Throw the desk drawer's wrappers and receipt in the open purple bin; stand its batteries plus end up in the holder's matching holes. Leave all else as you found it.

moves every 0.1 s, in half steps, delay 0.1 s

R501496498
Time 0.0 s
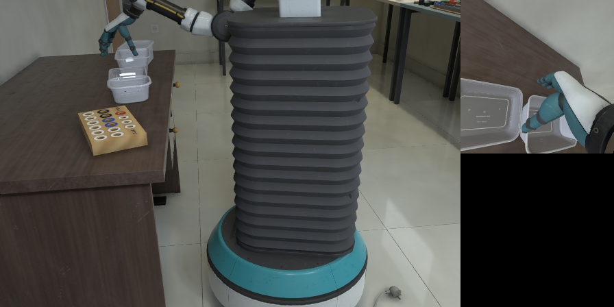C525 R402580629500600500401500517096t515488623i521606624m504606625r487607622l472604602e497557603

E491501
E469504
E436508
E402512
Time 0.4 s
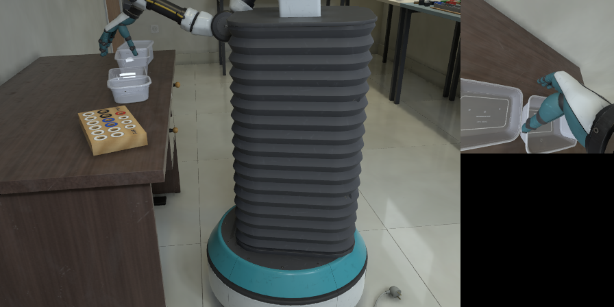C525 R402580629500600500401500517096t515488623i521606624m504606625r487607622l472604602e497557603

E374515
E358517
E354518
E363517
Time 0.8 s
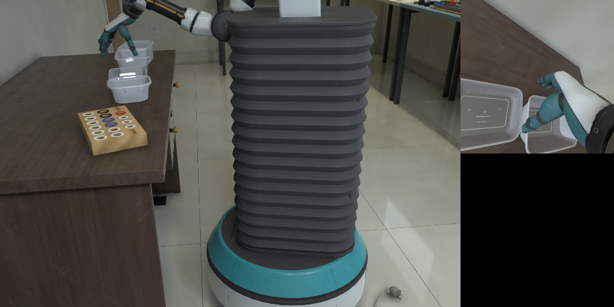C525 R402580629500600500401500517096t515488623i521606624m504606625r487607622l472604602e497557603

E385514
E418510
hold
hold
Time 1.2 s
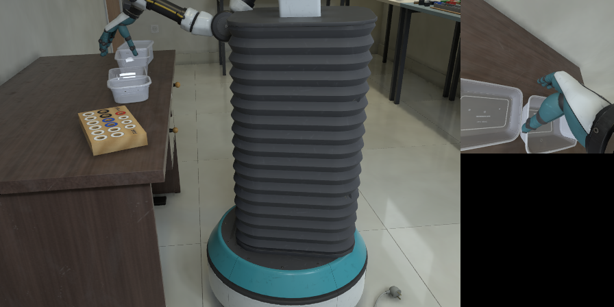C525 R402580629500600500401500517096t515488623i521606624m504606625r487607622l472604602e497557603

hold
hold
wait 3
E505498
E526493
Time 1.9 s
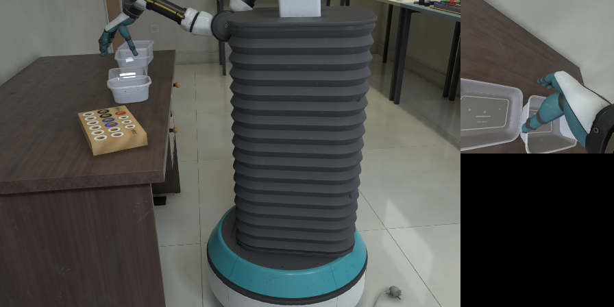C525 R402580629500600500401500517096t515488623i521606624m504606625r487607622l472604602e497557603

E558486
E587480
E601477
E592479
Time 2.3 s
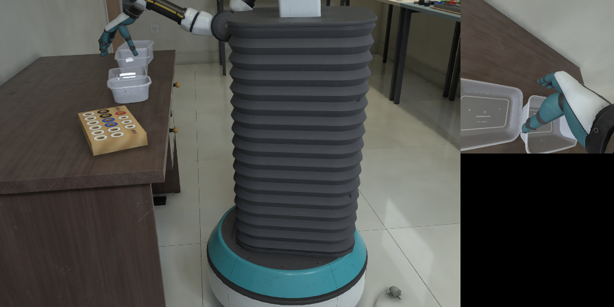C525 R402580629500600500401500517096t515488623i521606624m504606625r487607622l472604602e497557603

E564485
hold
hold
hold
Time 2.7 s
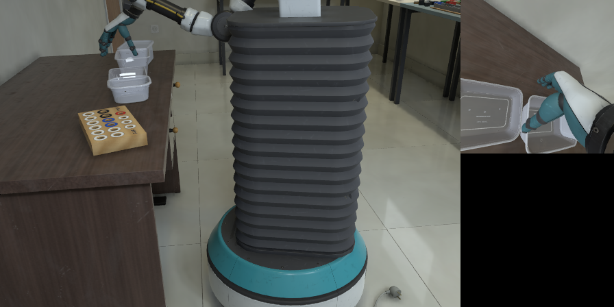C525 R402580629500600500401500517096t515488623i521606624m504606625r487607622l472604602e497557603

hold
hold
hold
R503472497502500501500
R503446503498500499500
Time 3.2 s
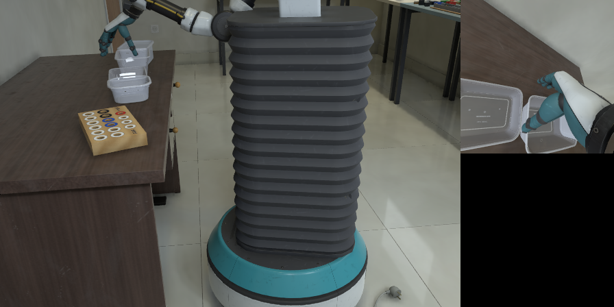C525 R402579629500600500401500517096t515488623i521606624m504606625r487607622l472604602e496557602

R504432532486504488500
R513442569472512474500
R534464599479534469500
R556484610496554468500
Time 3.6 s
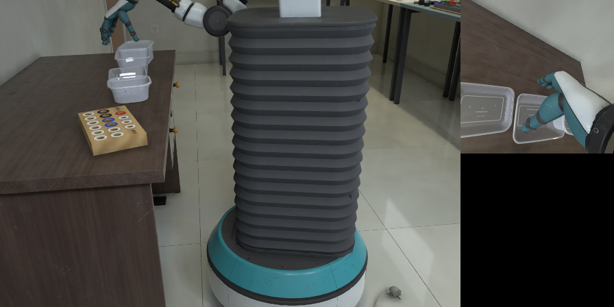C525 R405568640513598487404515525096t515488623i521606624m504606625r487607622l472604602e489552617

R571500605517568470500
R574504598531572476500
R575506588540572481500
R575506585543570484500
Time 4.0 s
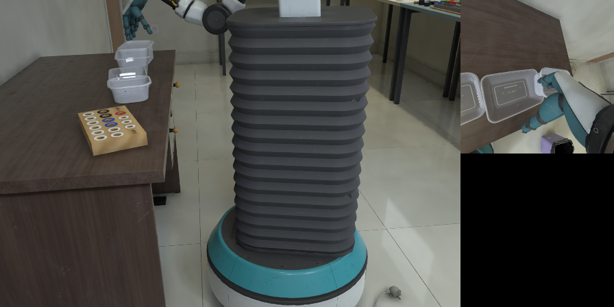C525 R419569660524597494430522568096t515488623i521606624m504606625r487607622l472604602e491553622

R568504574542560488500
R559502563539550491500
R545498546531536495500
R534498531524524497500
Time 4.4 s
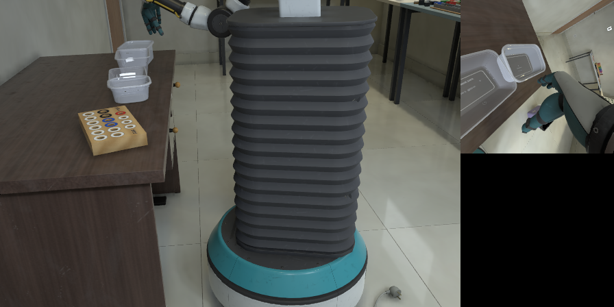C525 R431570674530595508460505591096t515488623i521606624m504606625r487607622l472604602e494556624

R520496514515512497500
hold
hold
R501498498500500500500
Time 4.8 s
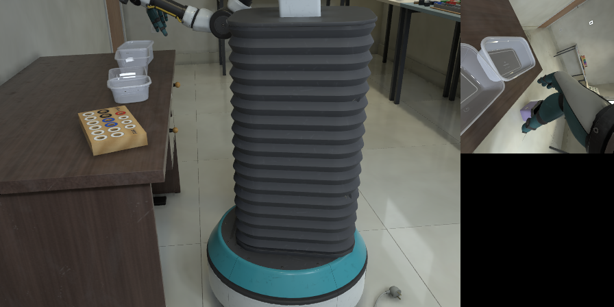C525 R433570676532594512465500594096t515488623i521606624m504606625r487607622l472604602e495557623

hold
R501496498
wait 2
R501494496
R502492494
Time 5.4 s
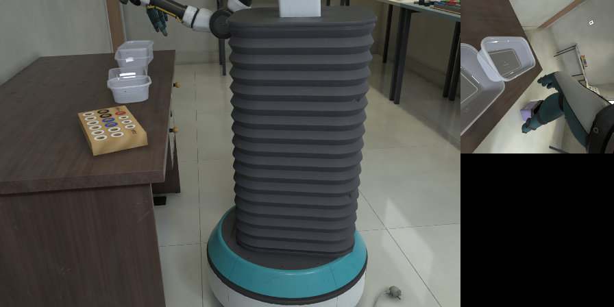C525 R433570676532594512465500594096t515488623i521606624m504606625r487607622l472604602e495557623

hold
hold
hold
B499499501
B492494507
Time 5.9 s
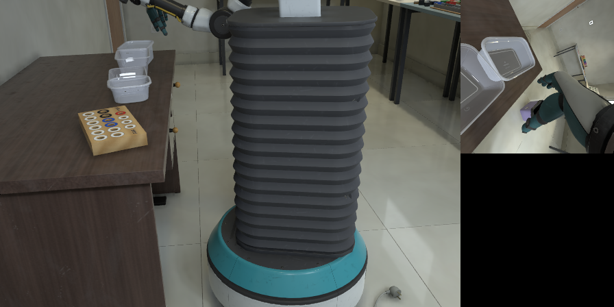C525 R433569675532594512465500594096t515488623i521606624m504606625r487607622l472604602e495557623

B483486517
B476480524
R510494504 B476479524
B480484519
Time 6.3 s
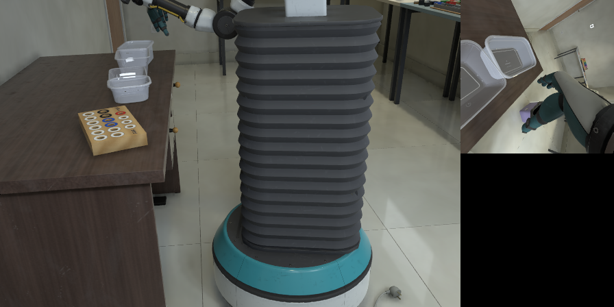C525 R437569675531594514460500591096t515488623i521606624m504606625r487607622l472604602e502557626

B490492510
hold
B501500501
B499500501
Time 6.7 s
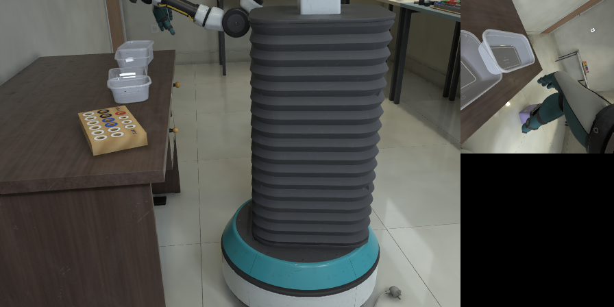C525 R438569674531594515458500591096t515488623i521606624m504606625r487607622l472604602e503556626

B497498502
B496497503
B495496505
B495496505
